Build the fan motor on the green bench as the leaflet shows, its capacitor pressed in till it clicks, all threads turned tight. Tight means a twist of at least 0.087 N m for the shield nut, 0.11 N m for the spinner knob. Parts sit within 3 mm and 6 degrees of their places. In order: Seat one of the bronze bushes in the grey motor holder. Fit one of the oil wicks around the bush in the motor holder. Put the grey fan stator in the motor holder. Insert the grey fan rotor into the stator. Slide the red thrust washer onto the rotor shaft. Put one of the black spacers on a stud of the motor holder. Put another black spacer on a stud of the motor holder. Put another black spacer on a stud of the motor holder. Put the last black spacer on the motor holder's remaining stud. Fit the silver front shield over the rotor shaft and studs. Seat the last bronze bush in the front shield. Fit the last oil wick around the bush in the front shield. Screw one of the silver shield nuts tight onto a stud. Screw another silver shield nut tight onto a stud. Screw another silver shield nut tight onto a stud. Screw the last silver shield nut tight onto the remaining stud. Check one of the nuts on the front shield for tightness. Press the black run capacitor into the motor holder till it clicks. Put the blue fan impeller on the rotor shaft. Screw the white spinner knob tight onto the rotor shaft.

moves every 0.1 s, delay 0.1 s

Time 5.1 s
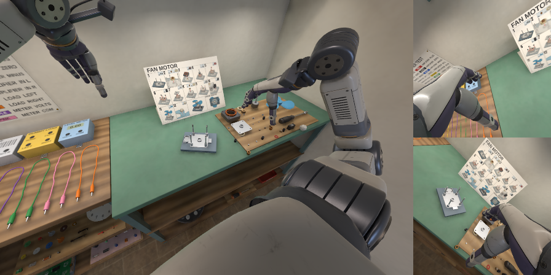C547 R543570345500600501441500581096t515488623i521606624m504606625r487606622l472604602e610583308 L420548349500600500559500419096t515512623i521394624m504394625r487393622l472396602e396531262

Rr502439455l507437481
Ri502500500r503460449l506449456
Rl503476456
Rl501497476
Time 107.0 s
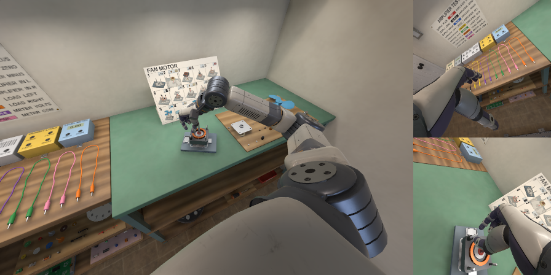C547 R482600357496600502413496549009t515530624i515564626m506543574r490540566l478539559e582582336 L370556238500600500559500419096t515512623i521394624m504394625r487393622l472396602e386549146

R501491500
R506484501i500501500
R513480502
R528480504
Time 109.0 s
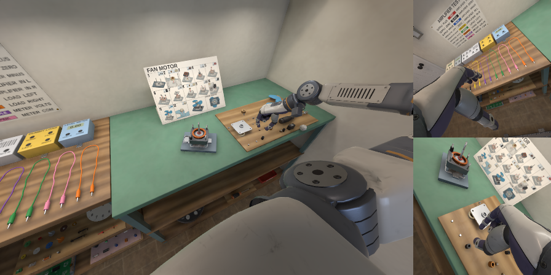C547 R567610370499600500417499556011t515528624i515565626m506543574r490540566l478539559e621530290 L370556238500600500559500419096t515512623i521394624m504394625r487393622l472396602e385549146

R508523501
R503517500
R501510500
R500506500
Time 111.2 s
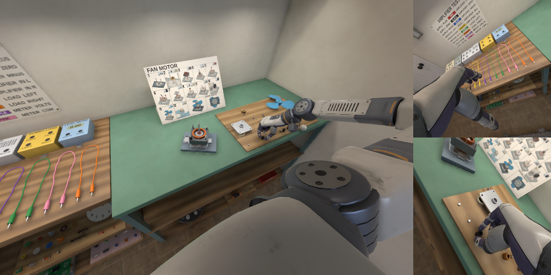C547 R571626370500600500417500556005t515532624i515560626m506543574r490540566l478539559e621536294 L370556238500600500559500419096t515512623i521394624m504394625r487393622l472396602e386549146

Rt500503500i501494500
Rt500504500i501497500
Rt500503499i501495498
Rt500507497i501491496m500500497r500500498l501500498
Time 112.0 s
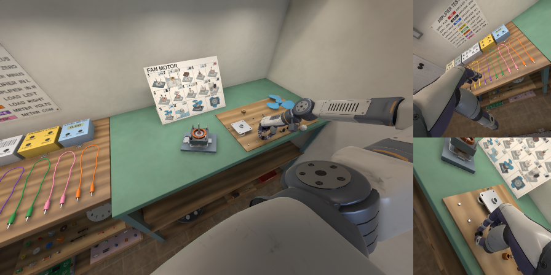C547 R571626370500600500417500556001t515534624i517556625m506543571r490540563l479540557e621536294 L370556238500600500559500419096t515512623i521394624m504394625r487393622l472396602e385549146

Rm500500497l500500498
Rm500500497r500500497l500500498
R500499500
R500497500m500500497r500501497l500501498
R500494500
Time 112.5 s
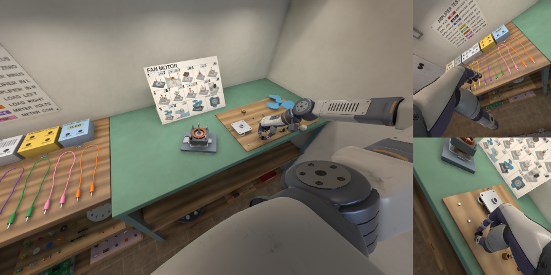C547 R571626370500600500417500556001t515534624i517556625m506544567r490540559l479540554e621536294 L370556238500600500559500419096t515512623i521394624m504394625r487393622l472396602e385549146

R500490500m500500497r500501498l500501498
R498484500
R495477500500498500500
R485470500500496500500t503511496m500501499r500501499l500501499
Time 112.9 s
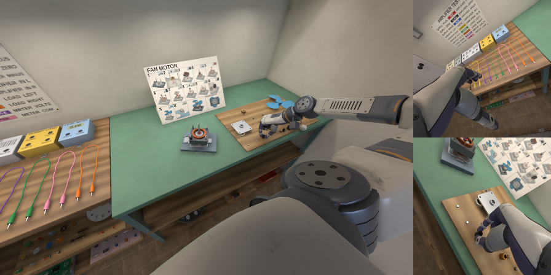C547 R571622370500600500417500556001t515534624i517556625m506544564r490541557l478541552e621535293 L370556238500600500559500419096t515512623i521394624m504394625r487393622l472396602e385549146

R471465501500492500500
R456465502500489500500
R445470503500486500500
R439478503500484500500
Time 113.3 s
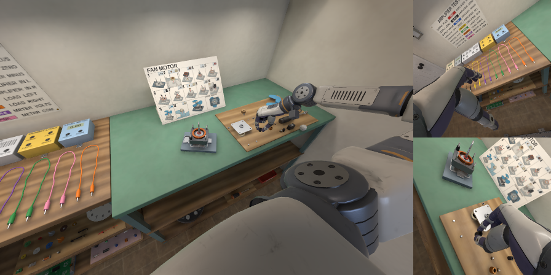C547 R561610370500600500413500548001t516534624i517556625m506545563r490542556l478542551e620533294 L370556238500600500559500419096t515512623i521394624m504394625r487393622l472396602e385549147

R436483503500484500500
R435486503500484500500
R435488503499484500500
R435490503499483501500
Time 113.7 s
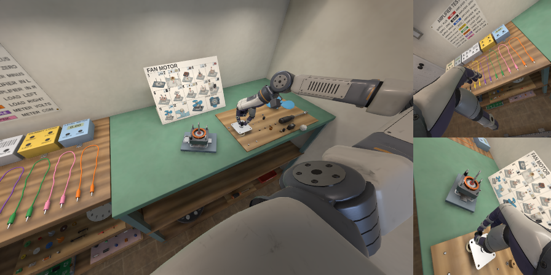C547 R538602371500600501404500529001t516534624i517556625m506545563r490542556l478542551e616541307 L370556238500600500559500419096t515512623i521394624m504394625r487393622l472396602e385549146

R434491503500483501500
R434492504500484500500
R433493504501484500500
R434495503500484500500
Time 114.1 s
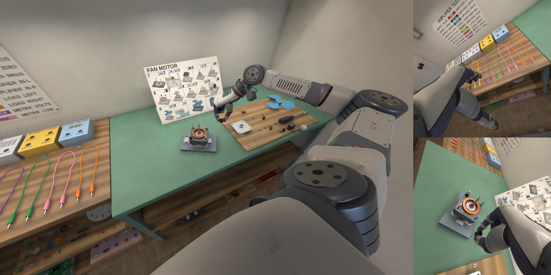C547 R513599373500600500400500508001t516534624i517556625m506545563r490542556l478542551e603557326 L370556238500600500559500419096t515512623i521394624m504394625r487393622l472396602e385549146

R438498502500484500500
R448502502500487500500
R460506502501490500500
R475510501501494500500
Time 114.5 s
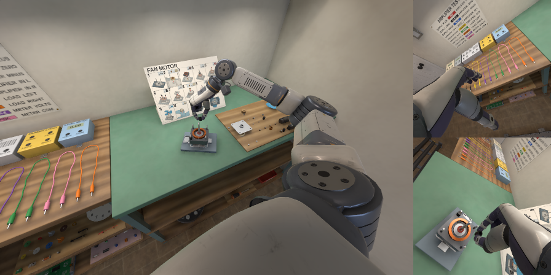C547 R490598374500600500401500488001t516534624i517556625m506545563r490542556l478542551e582569340 L370556238500600500559500419096t515512623i521394624m504394625r487393622l472396602e386549146

R487511500500496500500
R495510500500498501500
R498507500
R499505500
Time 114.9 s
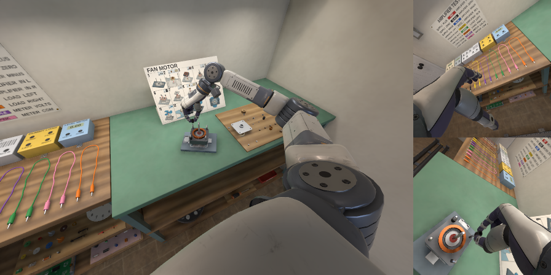C547 R483601374500600500402500482001t516534624i517556625m506545563r490542556l478542551e575572343 L370556238500600500559500419096t515512623i521394624m504394625r487393622l472396602e386549146

R500502500
hold
hold
R501502501501500502500
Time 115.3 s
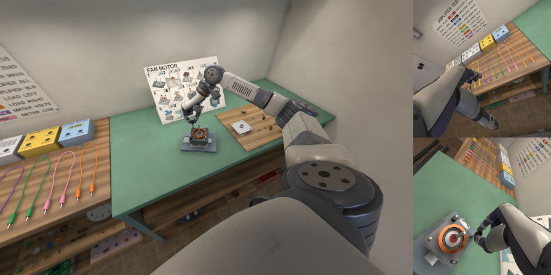C547 R483603374500600500402500481001t516534624i517556625m506545563r490542556l478542551e575572343 L370556238500600500559500419096t515512623i521394624m504394625r487393622l472396602e386549146

R501503501501500504500e508498497
R501505501501500504500
R501504500
R500505500500500501500
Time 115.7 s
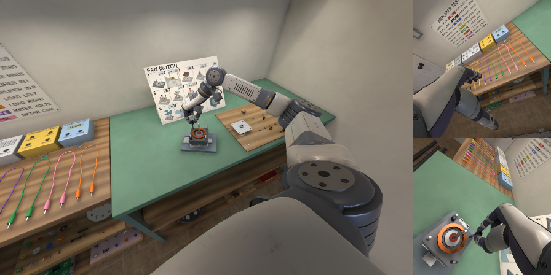C547 R483604375496600502402496481001t516534624i517556625m506545563r490542556l478542551e577572342 L370556238500600500559500419096t515512623i521394624m504394625r487393622l472396602e385549146

R500504500
R500505500
R500506500
R500511500
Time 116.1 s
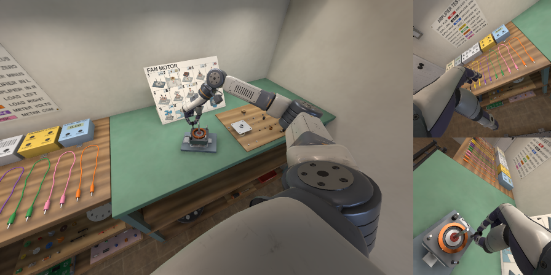C547 R483605374495600501402496482001t517534624i517556625m506545563r490542556l478542551e578573341 L370556238500600500559500419096t515512623i521394624m504394625r487393622l472396602e386549146

R500515500
R500515500
R500511500
R500506500
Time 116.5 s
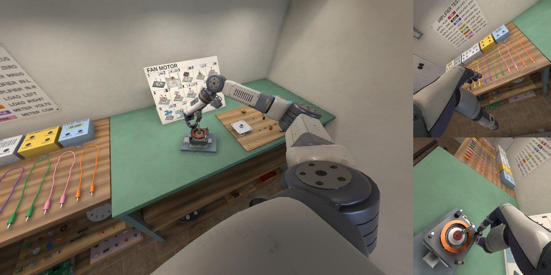C547 R483610374495600501402496481001t517534624i517556625m506545563r490542556l478542551e578574341 L370556238500600500559500419096t515512623i521394624m504394625r487393622l472396602e385549146

R500504500
hold
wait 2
Rt500505499i500495499
Rt500499500i500499500
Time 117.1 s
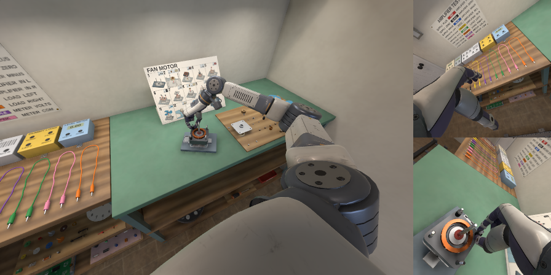C547 R483612375495600501402496481001t517534624i517556625m506545563r490542556l478542551e578575341 L370556238500600500559500419096t515512623i521394624m504394625r487393622l472396602e385549146

Rt500498500i500502500
Rt500496500i500504500
hold
Rt500497500i500503500
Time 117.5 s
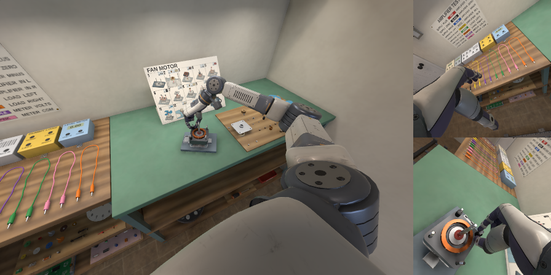C547 R483612374495600501402496481005t516532624i517558626m506545563r490542556l478542551e578575341 L370556238500600500559500419096t515512623i521394624m504394625r487393622l472396602e386549146

Rt499500500i499504499m500500502r500499504l501498502
Rm500499507l501497504
Rm500499505r500499507l500498504
Ri499501500m500498505r500499505
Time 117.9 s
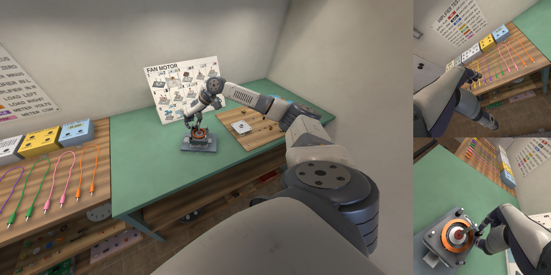C547 R483612374495600501402496481009t516530624i516563625m506544565r490541559l479540553e578575341 L370556238500600500559500419096t515512623i521394624m504394625r487393622l472396602e385549146

Rm500499504r500499504l500500502
Rr500500502
R500498500t500499500r500500502l500500502
R500495500m500500502l500500502
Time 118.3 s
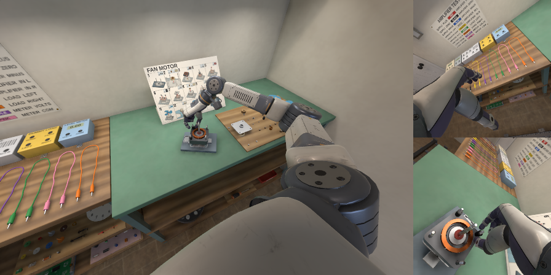C547 R483612374495600501402496481008t515530624i515564625m507542571r490540564l478540556e578575341 L370556238500600500559500419096t515512623i521394624m504394625r487393622l472396602e385549146

R500489500m500501502
R500482500l501500502
R500477500l501499502
R500476500l501500501
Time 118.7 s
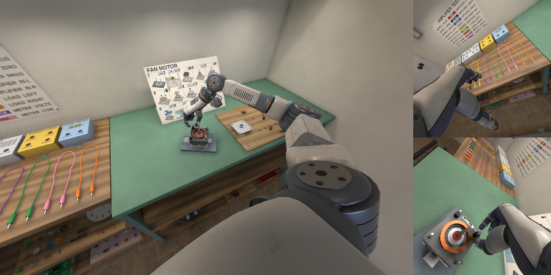C547 R483608374495600501402496481009t515529624i515564625m507543574r490540566l478540558e578574341 L370556238500600500559500419096t515512623i521394624m504394625r487393622l472396602e385549146

R500480500l500500501
R500486500
R500493500
R500497500
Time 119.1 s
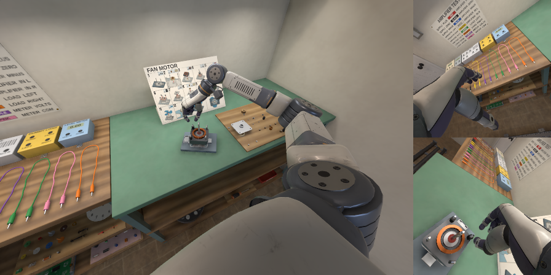C547 R483600375495600501402496482009t515529624i515564625m507543574r490540566l479539560e577572342 L370556238500600500559500419096t515512623i521394624m504394625r487393622l472396602e385549146

hold
hold
hold
R501497500500501500500t500499500i500501500
R504493501500503500500
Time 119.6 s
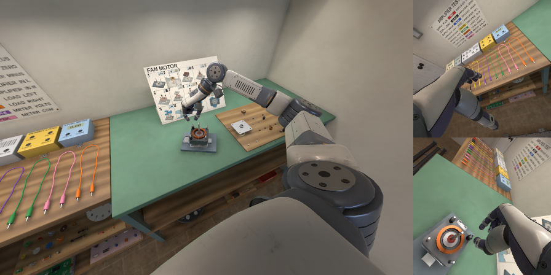C547 R483600375495600501402496482009t515529624i515564625m507543574r490540566l479539560e577571342 L370556238500600500559500419096t515512623i521394624m504394625r487393622l472396602e385549146

R511490504500506500500
R520490507500510500500
R534493512500516499500
R546495516499522499500
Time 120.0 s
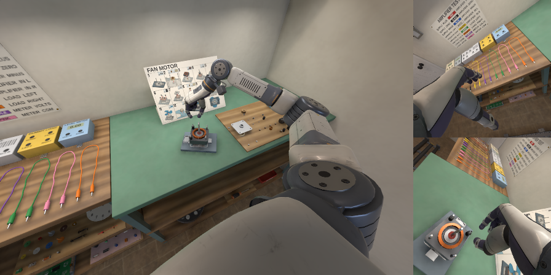C547 R488596376495600502401496491011t515529624i515565625m507543574r490540566l479539560e580570341 L370556238500600500559500419096t515512623i521394624m504394625r487393622l472396602e386549146

R556498519499527499500
R562501521499530499500
R566503522500532499500
R566504523500532499500
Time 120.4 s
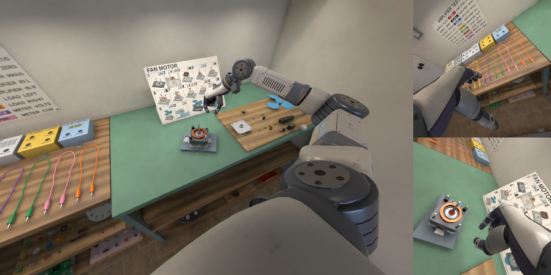C547 R509596383497600502404497526011t515528624i515565625m507543574r490540566l479539560e596562332 L370556238500600500559500419096t515512623i521394624m504394625r487393622l472396602e385549146

R566505523500532499500
R566507523499533499500
R566508523499533499500
R567509523499532499500e516478476
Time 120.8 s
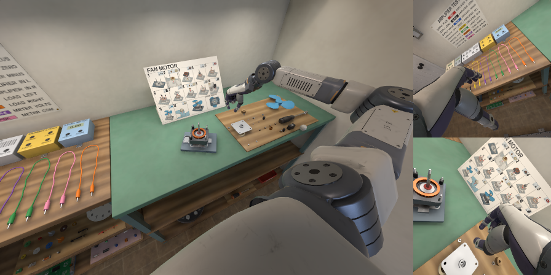C547 R534598392499600502423498564011t515528624i515565625m507543574r490540566l479539560e609550319 L370556238500600500559500419096t515512623i521394624m504394625r487393622l472396602e386549146

R566509523500531499500e512481479
R565511523500532500500e508486485
R565515523500532499500
R563517522500531500500
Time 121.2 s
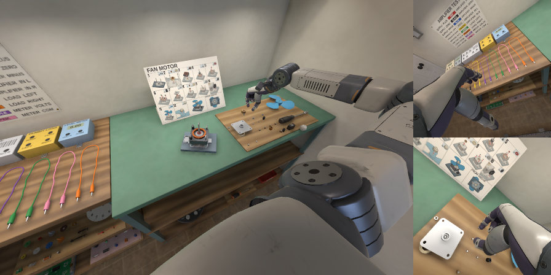C547 R559602401500600501456499590011t515528624i515565625m507543574r490540566l479539560e614542311 L370556238500600500559500419096t515512623i521394624m504394625r487393622l472396602e386549146

R559523520499529499500
R550527517499525500500
R535528513500518499500
R522527508500512499500
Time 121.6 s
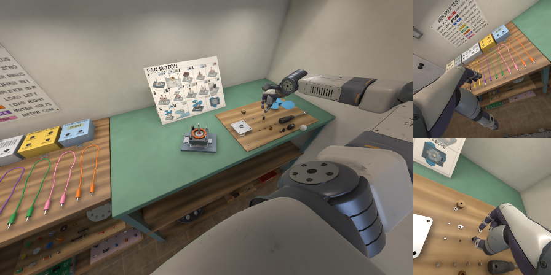C547 R581611408499600500490500600011t515528624i515565625m507543574r490540566l479539560e615541310 L370556238500600500559500419096t515512623i521394624m504394625r487393622l472396602e386549146

R510521504500506499500
R504516501500503500500
R501510500
R500506500
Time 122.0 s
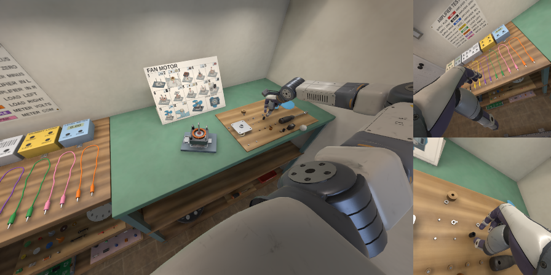C547 R585618409500600500499500600011t515528624i515565625m507543574r490540566l479539560e614543312 L370556238500600500559500419096t515512623i521394624m504394625r487393622l472396602e386549146

R500503500
hold
hold
hold
R498504501
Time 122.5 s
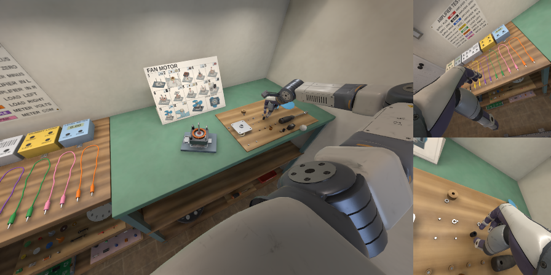C547 R585619409500600500499500600011t515528624i515565625m507543574r490540566l479539560e614543312 L370556238500600500559500419096t515512623i521394624m504394625r487393622l472396602e386549146

R497508502
R497512502
R499513501
R500512500500501500500
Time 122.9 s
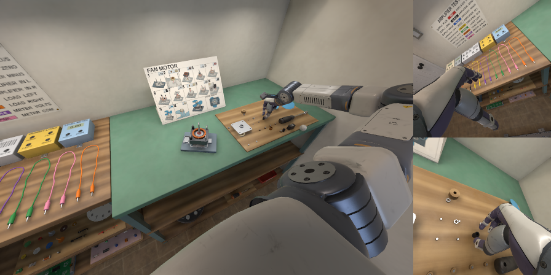C547 R584622410500600500499500600011t515528624i515565625m507543574r490540566l479539560e613544313 L370556238500600500559500419096t515512623i521394624m504394625r487393622l472396602e386549146

R501509500
R500505500
R500503500
hold
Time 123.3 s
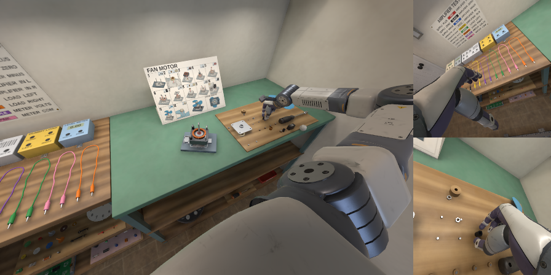C547 R584626410500600500500500600011t515528624i515565625m507543574r490540566l479539560e613546314 L370556238500600500559500419096t515512623i521394624m504394625r487393622l472396602e386549146

hold
hold
Rt500504500i500496500
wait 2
Rt500503500i501496500
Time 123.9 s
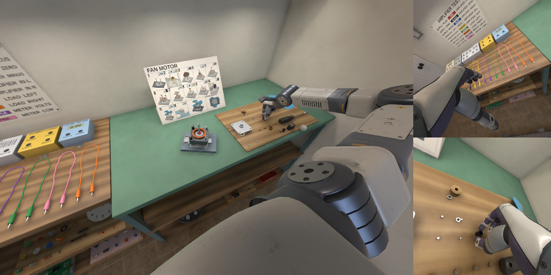C547 R584626410500600500499500600006t515532624i515562625m507543574r490540566l479539560e613546314 L370556238500600500559500419096t515512623i521394624m504394625r487393622l472396602e386549146

Rt500503500i501496500
hold
Rt500503500i500496500
Rt500502499i500497499
Rt501506498i501493498m500500498r500500498l500500498
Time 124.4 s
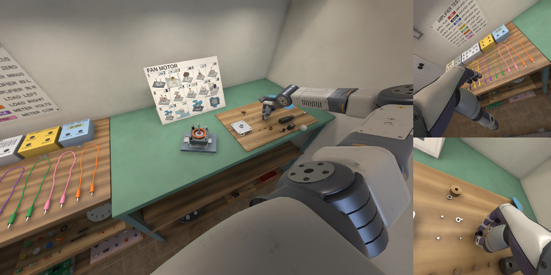C547 R584626410500600500499500600002t515534624i516559626m507543574r490540566l479539560e613546314 L370556238500600500559500419096t515512623i521394624m504394625r487393622l472396602e386549146

Rt501510497i502490496m500500497r500500497
Rm500500497l501500497
Rt500511497i501490496m500500497r500500497
Rt501511497m500500497r500500497l501501498
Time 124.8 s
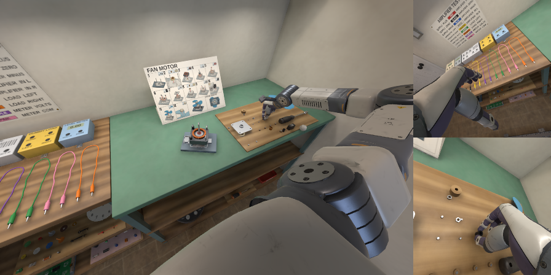C547 R584626410500600500499500600001t515535624i517557625m507543571r490540563l479539558e613546314 L370556238500600500559500419096t515512623i521394624m504394625r487393622l472396602e386549146

Rm500500497l501500498
R500499500m500500497r500500497l500500498
R500497500
R500494500m500500497r500500497l500500498
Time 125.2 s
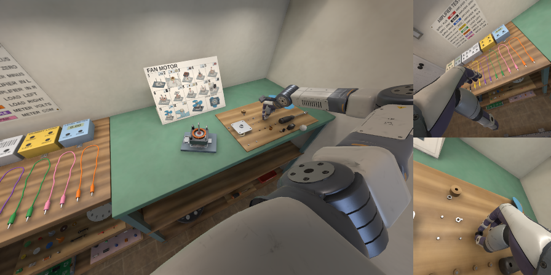C547 R584626410500600500499500600000t515535624i516557625m507544568r491540560l479540555e613546314 L370556238500600500559500419096t515512623i521394624m504394625r487393622l472396602e386549146

R500490500
R498484499m500500497r499501498l500501498
R496477497
R487471492500502500500
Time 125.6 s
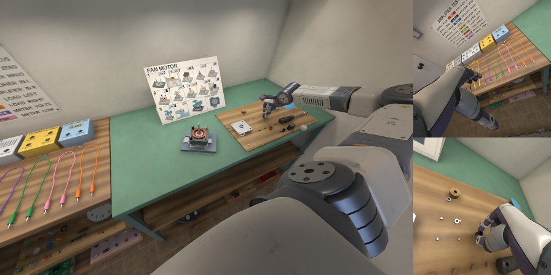C547 R584622410500600500499500600000t515535624i516557625m507544565r491540558l479540553e613545313 L370556238500600500559500419096t515512623i521394624m504394625r487393622l472396602e386549146

R475467484500503500500m500501498r500501499l500501499
R462467476500505500500
R453472470500505500500
R448478467499506500500r500502499
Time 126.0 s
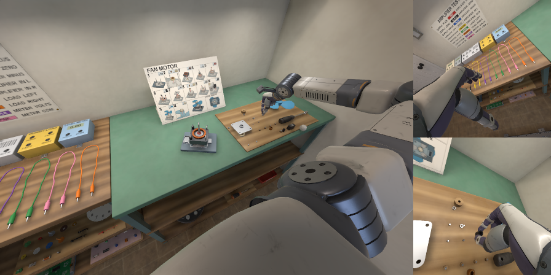C547 R576611404500600500503500600001t515535624i516557625m507545563r490541557l478541552e615540310 L370556238500600500559500419096t515512623i521394624m504394625r487393622l472396602e385549146

R446484467499506500500
R445487467499506500500
R445489466499506500500
R444490465500506500500
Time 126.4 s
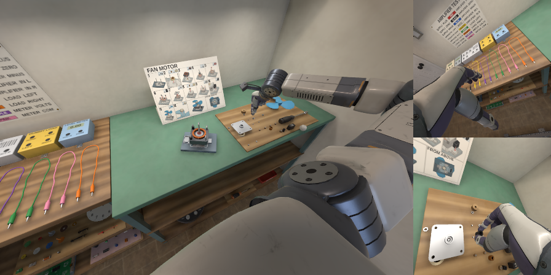C547 R556603392500600500511500599001t515535624i516557625m507545562r490543556l478542552e614542311 L370556238500600500559500419096t515512623i521394624m504394625r487393622l472396602e386549146

R445492465500507500500
R444493465499506500500
R444494465499506500500
R443495465499506499500e454546542
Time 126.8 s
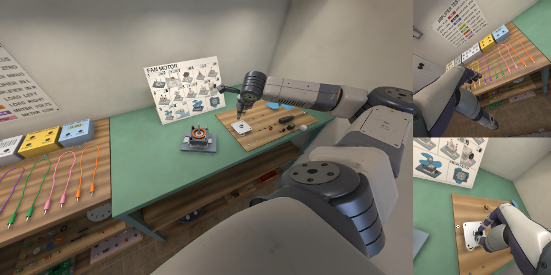C547 R535600379500600501520499598001t515535624i516557625m507545562r490543556l478542551e608553321 L370556238500600500559500419096t515512623i521394624m504394625r487393622l472396602e386549146

R443497464499507499500e442543543
R447498467499506499500e442532538
R453501472499505500500e449506532
R460502476499504500500e458480527
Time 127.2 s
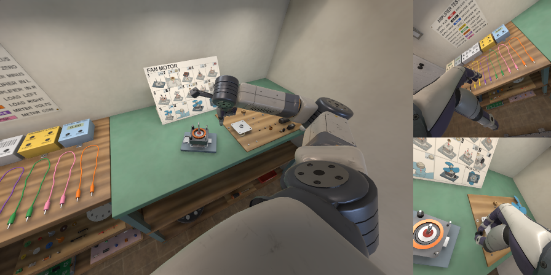C547 R514598366500600501528499596001t515535624i516557625m507545562r490543556l478542551e589568336 L370556238500600500559500419096t515512623i521394624m504394625r487393622l472396602e386549146

R468504480499503499500e466471522
R475507483499503499500e472478516
R483510489499502500500e480490509
R490511494e488495504
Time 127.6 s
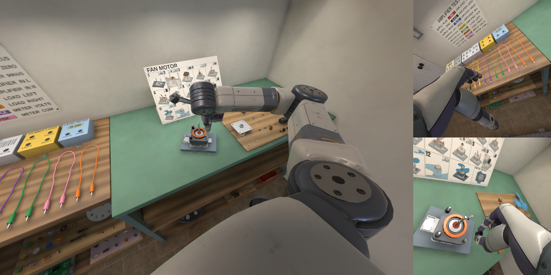C547 R501599358501600500533499595001t515535624i516557625m507545562r490543556l478542551e575561345 L370556238500600500559500419096t515512623i521394624m504394625r487393622l472396602e385549147

R496509498e498496502 Le498501501
R499507499e498496500
Re500498500 Le498504502
hold
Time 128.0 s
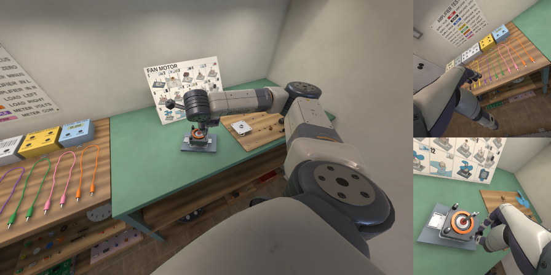C547 R499603356500600500534500594001t515535624i516557625m507545562r490543556l478542551e572559346 L370556238500600500559500419096t515512623i521394624m504394625r487393622l472396602e385549146

hold
hold
R501500500
R501501500
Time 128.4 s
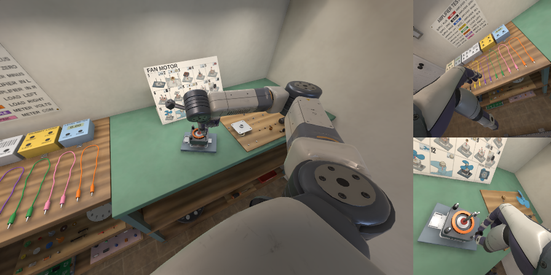C547 R499603356500600500533500594001t515535624i516557625m507545562r490543556l478542551e572559346 L370556238500600500559500419096t515512623i521394624m504394625r487393622l472396602e385550147

R501502500
R500503500e499496500
R500504500e500493500
R500503500e500492501 Le500500500
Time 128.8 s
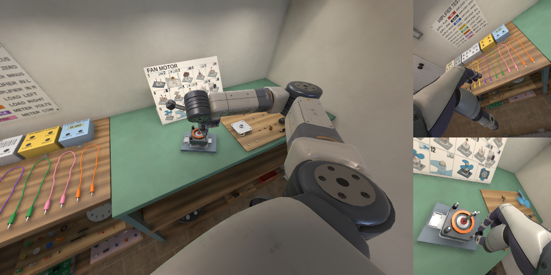C547 R499604356500600500533500594001t515535624i516557625m507545562r490543556l478542551e572559346 L370556238500600500559500419096t515512623i521394624m504394625r487393622l472396602e385550147

R500503499
R501504500
R500505500
R500509500
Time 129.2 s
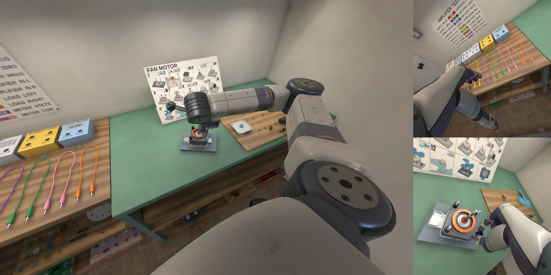C547 R499604356500600500533500594001t515535624i516557625m507545562r490543556l478542551e572557346 L370556238500600500559500419096t515512623i521394624m504394625r487393622l472396602e385549147

R500513500
R500515500
R500513500
R500509500
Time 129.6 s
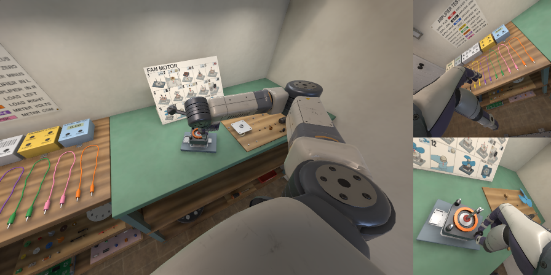C547 R499609356500600500533500594001t515535624i516557625m507545562r490543556l478542551e572559346 L370556238500600500559500419096t515512623i521394624m504394625r487393622l472396602e385549147

R500505500
R500503500
hold
hold
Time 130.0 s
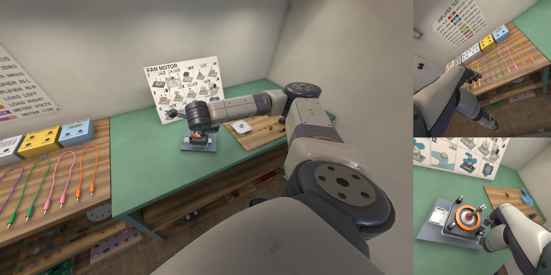C547 R499611356500600500533500594001t515535624i516557625m507545562r490543556l478542551e572560346 L370556238500600500559500419096t515512623i521394624m504394625r487393622l472396602e385549147

hold
Rt501507498i501494498
Rt500501500i500499500
Rt500498500i500502500
Rt500496500i500504500
